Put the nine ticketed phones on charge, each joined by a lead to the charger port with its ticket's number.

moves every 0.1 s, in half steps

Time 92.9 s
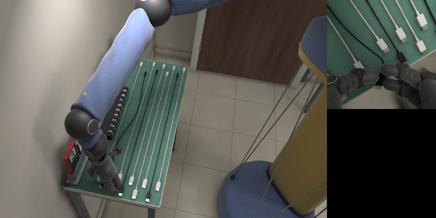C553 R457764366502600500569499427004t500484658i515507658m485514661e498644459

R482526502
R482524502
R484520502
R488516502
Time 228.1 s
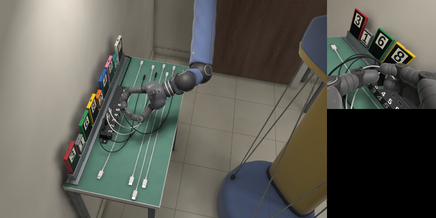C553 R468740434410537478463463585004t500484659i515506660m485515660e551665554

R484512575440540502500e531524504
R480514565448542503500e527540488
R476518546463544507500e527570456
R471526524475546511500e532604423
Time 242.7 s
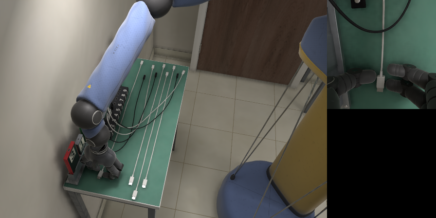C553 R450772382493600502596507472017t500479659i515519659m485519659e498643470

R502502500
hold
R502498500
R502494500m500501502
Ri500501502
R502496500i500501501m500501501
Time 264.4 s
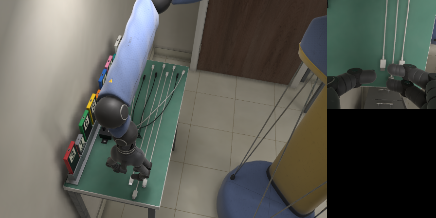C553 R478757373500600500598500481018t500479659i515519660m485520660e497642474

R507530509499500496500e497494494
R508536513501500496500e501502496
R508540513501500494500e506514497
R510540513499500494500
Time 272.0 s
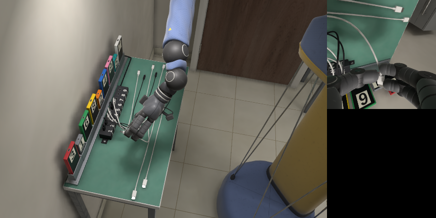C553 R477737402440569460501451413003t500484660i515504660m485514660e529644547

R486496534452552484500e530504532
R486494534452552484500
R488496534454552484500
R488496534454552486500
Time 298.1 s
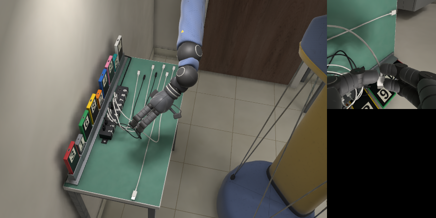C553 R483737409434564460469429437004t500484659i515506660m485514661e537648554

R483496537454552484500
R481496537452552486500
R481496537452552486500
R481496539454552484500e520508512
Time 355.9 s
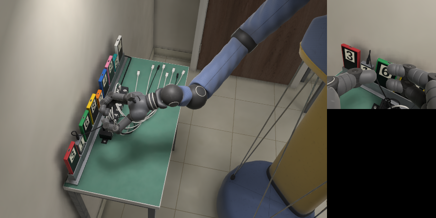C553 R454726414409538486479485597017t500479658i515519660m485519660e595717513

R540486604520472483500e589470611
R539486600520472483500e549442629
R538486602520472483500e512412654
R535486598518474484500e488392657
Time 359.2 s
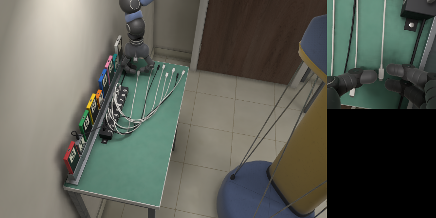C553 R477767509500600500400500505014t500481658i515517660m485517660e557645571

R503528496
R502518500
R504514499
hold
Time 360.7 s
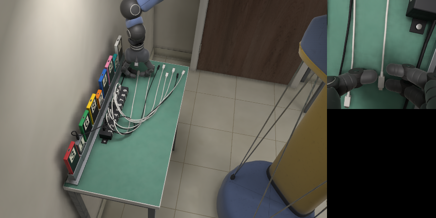C553 R477772508500600500400500504014t500481659i515518660m485518660e557648570

hold
hold
Rt500505500i500495501m500496501
Ri500495500m500495500
Ri500495500m500495500
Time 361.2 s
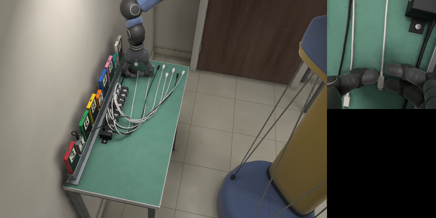C553 R477772508500600500400500504008t500485659i515514660m485515660e557648570

Rt500501500i500495500m500495500
Rt500498500i500495500m500501500
Ri500495500
Ri500495500
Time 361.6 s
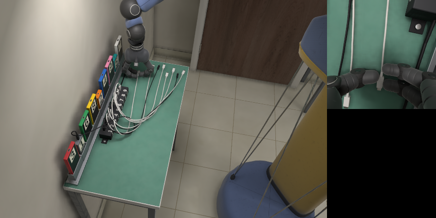C553 R477772508500600500400500504005t500484658i515509659m485514659e557649569

R506502499i500496501m500501501
Ri500496501
Ri500496501
Rt500502500i500499500
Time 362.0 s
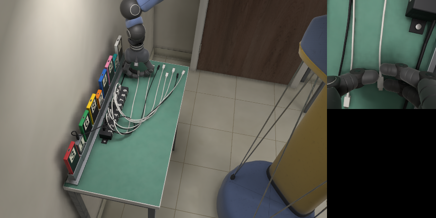C553 R477772508500600500400500505004t500483658i515506660m485514659e557648570

Rt500504499i500499499m500498500
hold
hold
R504498499
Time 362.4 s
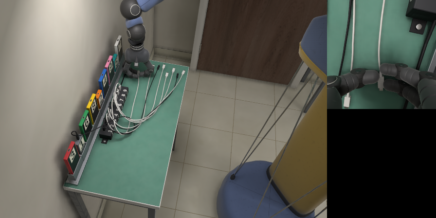C553 R477772508500600500400500504003t500485658i515506660m485514659e557648570

R504490499
R504480499
R502474500t500503499i500498499m500497499
R502470500
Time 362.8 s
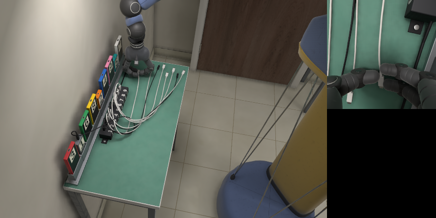C553 R477769508500600500400500504003t500485658i515506660m485514660e557647570

R502468498
R502470500t500503498i500497499m500497499
R502478500
R502488500t500504498
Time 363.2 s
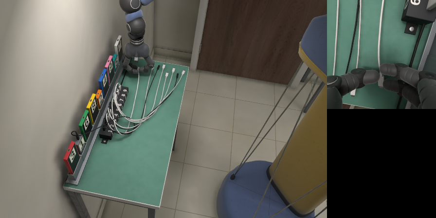C553 R477764508500600500400500504002t500485659i515506660m485514660e557644572

hold
hold
R504496497
Rm500496499
R504486497i500497498m500496498
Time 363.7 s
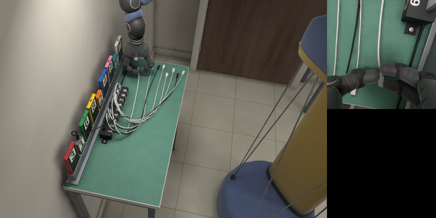C553 R477764508500600500400500504002t500485659i515506660m485514660e557644572

R501468494t500505498e492482503
R500448482495502507500i500496498e495446521
R498434468485508520500e514414545
R500430456476512529500t500505497m500496498e530394557
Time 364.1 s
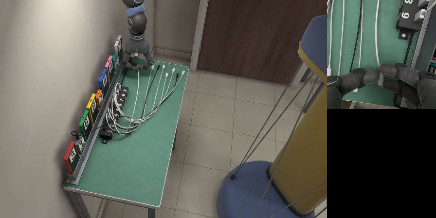C553 R477756504494600496400494507001t500485659i515505660m485513660e557634576

R499430448470516534500t500506496i500496498m500495498e529378555
R496434442468518536500
R495434432467522537500i500496498
R492424412464532535500
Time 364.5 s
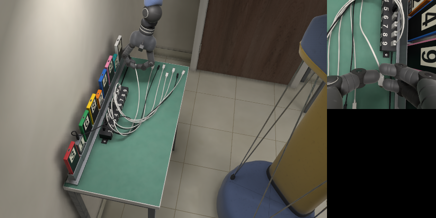C553 R475742492469593480406473523001t500485659i515505659m485513660e562611585

R488414395460540534500
R487410385458544532500
R487412387460544532500
R487412383460544532500
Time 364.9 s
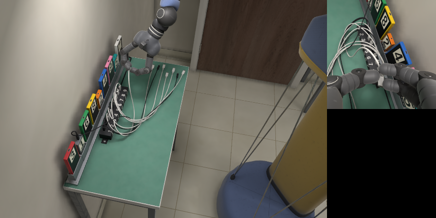C553 R471724469442576470425465556001t500485659i515505659m485513660e563609586

R483424389462542531500e516614484
R473452401467538528500e508636469
R464476410471534524500e495644450
R458490411473530522500e485646431
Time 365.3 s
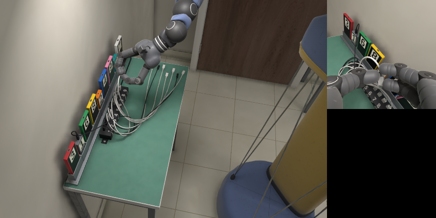C553 R465713449422557473450470581001t500485659i515505659m485513660e564635580

R456496413475530522500e477644416
R454502413477530521500e464640396
R459502417477528521500e465634384
R462502422478526519500e478632378
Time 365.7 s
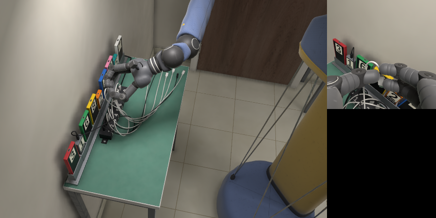C553 R455713432411542481471480593001t500485659i515505659m485513660e557663560

R465502430480526517500e492628376
R467502432482526516500e495620370
R459510437480526519500e498610363
R446522443478528519500e500598361
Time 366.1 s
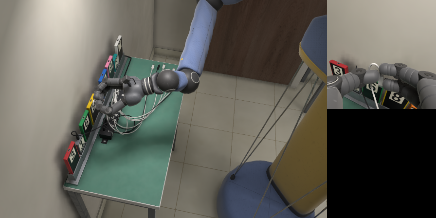C553 R446714419405530491488491599001t500485659i515505659m485513660e555687534

R444532461478526517500e501572385
R455532484484518514500
R472526502489510509500
R482516504493506507500
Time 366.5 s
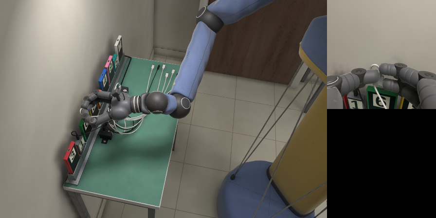C553 R436720414402521501502503600001t500485659i515505659m485513660e555697518

R492506503
hold
hold
R502498498
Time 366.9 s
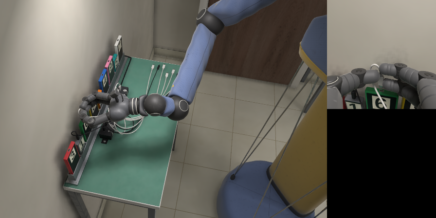C553 R434722415402519502503505600001t500485659i515505659m485513660e556698516

hold
hold
hold
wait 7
R504502499498498498500
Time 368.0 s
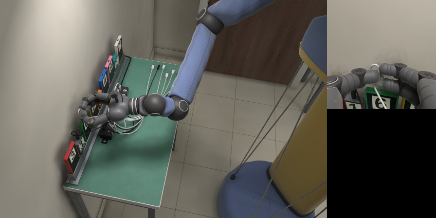C553 R434722415402519502503505600001t500485659i515505659m485513660e556698516

R504508501497496496500
R504508503499494496500
R504502501499496496500
hold
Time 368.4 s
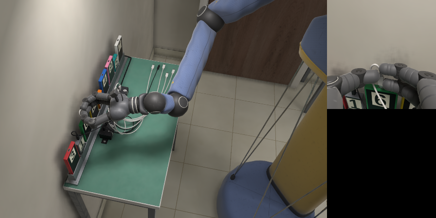C553 R435724415402522499500506600001t500485659i515505659m485513660e556697519

hold
R502500498
R502502498
R500502500
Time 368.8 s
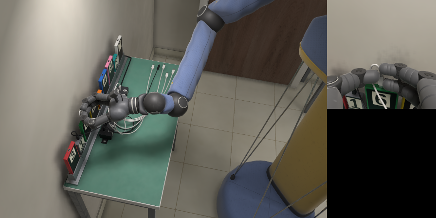C553 R434724415403522499500506600001t500485659i515505659m485513660e556697519

R500502500
R500500500
R502502498t500507496i500496498
R502502500
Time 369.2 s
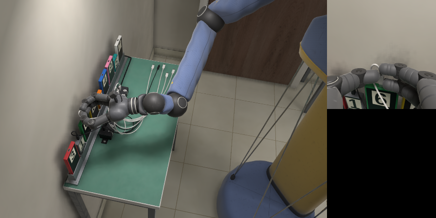C553 R434725415402522499500506600001t500485659i515504659m485513660e556697519

R502504500
R502504500
Re495496505
hold
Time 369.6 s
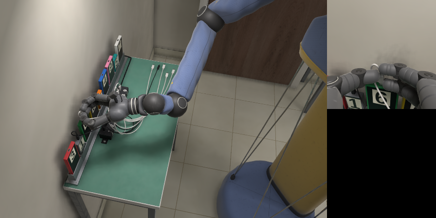C553 R434725415402522499500506600001t500485660i515504659m485513660e556697519

hold
R502498500
R500496500
R498496498
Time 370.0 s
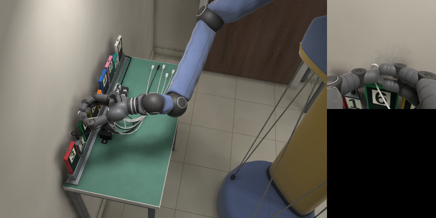C553 R434725415403522499500506600001t500485660i515504659m485513660e555696519

R498498498
R499500496
R500502498
R498504498
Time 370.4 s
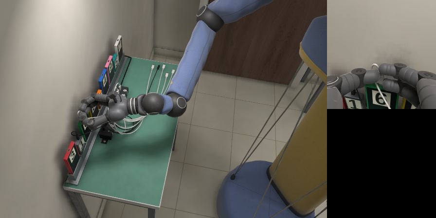C553 R433725415403522499500506600001t500485660i515504659m485513659e555696519

hold
R500506500
hold
hold
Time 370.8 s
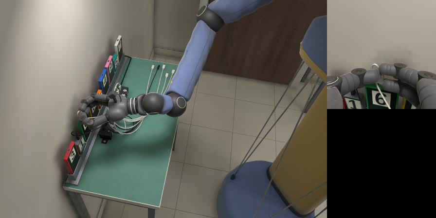C553 R433725415403522499500506600001t500485659i515504659m485513659e555696519

R502498498
R502490498500498500500
R502484500498486498500
R506484503497476496500e491444582
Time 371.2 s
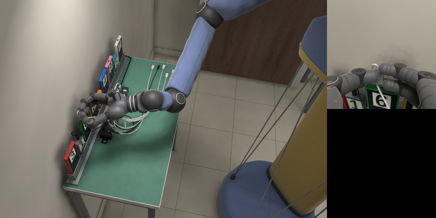C553 R433724415403523493495507600001t500485660i515504659m485513660e555695523

R511488507497474496500e491436586
R510490503497476496500
R508490499497482496500
R504494499499488496500
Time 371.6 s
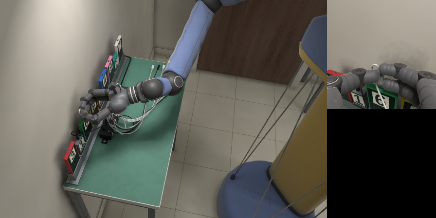C553 R434723415406526480481508598001t500485660i515504659m485513660e554684536

R504496497
hold
hold
hold
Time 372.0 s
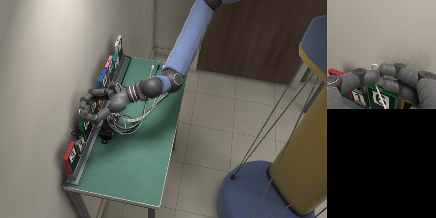C553 R434723415406527478480508598001t500485660i515504659m485513660e554683538

hold
hold
R504494497
hold
hold
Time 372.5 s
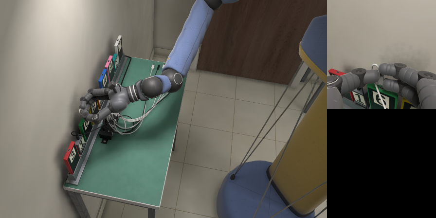C553 R434722415406527478479508598001t500485660i515504659m485513660e554683538

hold
R504500503490500503500
R505504505480498505500
R507506507476496505500
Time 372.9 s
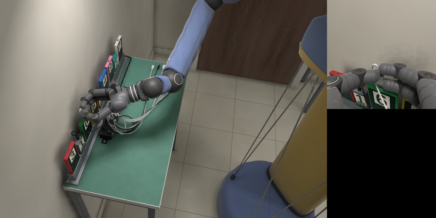C553 R435723416406524476479515597001t500485660i515504659m485513660e555683539

R505504505478496505500
R502506502486498504500
R498506498
R497506496
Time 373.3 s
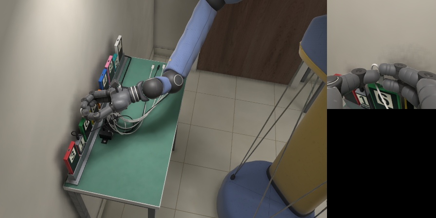C553 R434725416406519472477524594000t500485660i515504659m485513660e558684540

R496504497
R496504501506500499500
R496506503512500498500e486488504
R498506502514500496500
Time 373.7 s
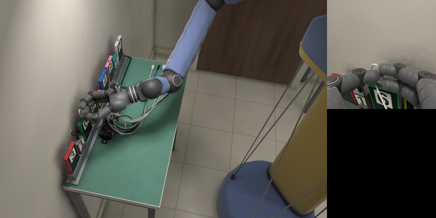C553 R433725416406520473477521595000t500485660i515504659m485512660e556684539

R500506500516500496500
R503508496514500498500
R505510495512500498500
R505508495
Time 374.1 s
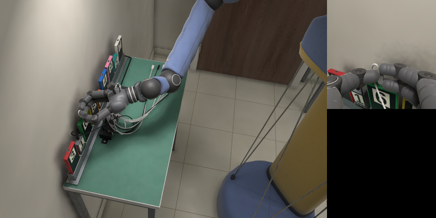C553 R433726416406524475477513596001t500485660i515504659m485512660e555683539

hold
hold
hold
hold
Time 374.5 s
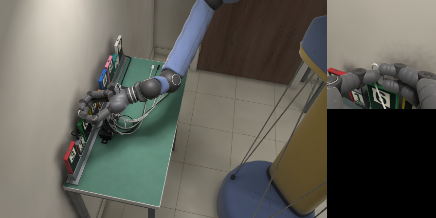C553 R433726416406524475477512597001t500485660i515504659m485512660e554683539

hold
Rt500510494i500494497m500493497
Rt500511493i500493496m500492496
R504510499501500496500
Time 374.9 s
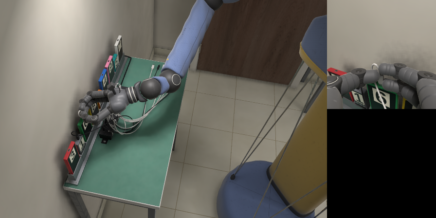C553 R433726416406524475477512597000t500485660i515503659m485512659e554683539

R502514500501500492500t500512493
R502516500501500490500
R502516500501500490500
hold
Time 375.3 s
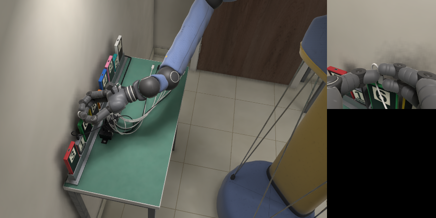C553 R433727416408530475478513597000t500485660i515503659m485512659e554681540

hold
R504516499
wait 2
R504510499
R504504499
